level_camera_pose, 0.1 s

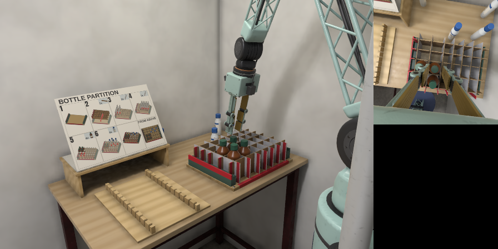R 193 414 1209, -12 98 15, 78 0 62, 46. Camera 620, -1 31 95, 100 4 0
R548603552488598515578500562046

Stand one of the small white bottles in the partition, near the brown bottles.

R545602561491599513578500562048
